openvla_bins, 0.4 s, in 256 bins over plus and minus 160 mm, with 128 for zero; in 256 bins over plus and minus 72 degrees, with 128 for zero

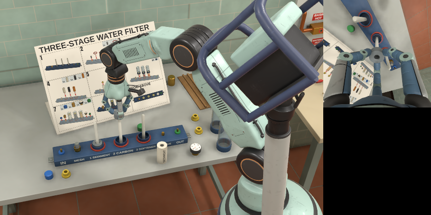R -156 17 1630, 0 76 65, -73 44 -52, 30, tips 0 -23 146, 19 11 146, -20 12 146. Base. Camera 1266, 1 -76 -65

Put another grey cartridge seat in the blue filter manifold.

129 143 141 128 128 128 27 128 128 128 128 128 128 128 128 128 128 128 128
